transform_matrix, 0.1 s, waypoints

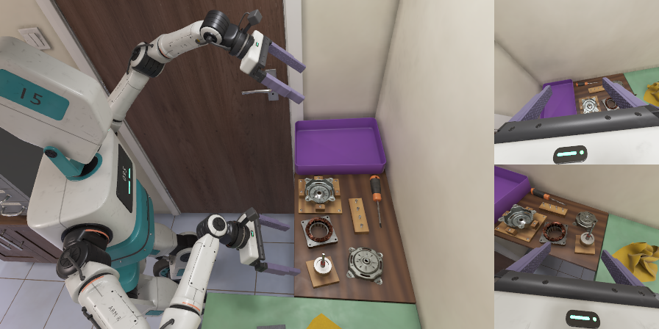R 542 -265 128, 71 -10 -70, -13 -99 1, 128. L 688 23 468, 71 -29 -65, -38 -92 0, 128. Base. Camera 451 -648 970, 5 66 -75, 96 -24 -15
right matrix: 0.694 -0.133 0.708 0.542 -0.086 -0.991 -0.101 -0.265 0.715 0.009 -0.699 0.128; gripper: 0.128
left matrix: 0.597 -0.381 0.706 0.688 -0.245 -0.925 -0.291 0.023 0.764 0.001 -0.645 0.468; gripper: 0.128
base: 0.000 0.000 0.000

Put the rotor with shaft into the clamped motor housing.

right matrix: 0.636 -0.209 0.743 0.550 -0.133 -0.978 -0.162 -0.290 0.760 0.004 -0.650 0.135
left matrix: 0.596 -0.382 0.706 0.688 -0.248 -0.924 -0.291 0.024 0.764 -0.002 -0.645 0.467
base: 0.000 0.000 -0.001
